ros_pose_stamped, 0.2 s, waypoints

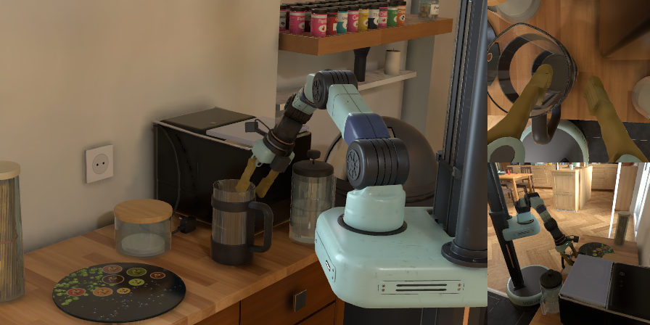R 218 -442 659, 39 -25 -88, -83 -50 -23, 40. Camera 406 1219 1221, -10 -95 -29, -100 9 3
pose: {position: {x: 0.2179, y: -0.4422, z: 0.6591}, orientation: {x: 0.833, y: -0.498, z: 0.241, w: 0.007}}
gripper: {position: 0.0405}

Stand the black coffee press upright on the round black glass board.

pose: {position: {x: 0.2179, y: -0.4422, z: 0.6590}, orientation: {x: 0.833, y: -0.498, z: 0.241, w: 0.007}}
gripper: {position: 0.0116}
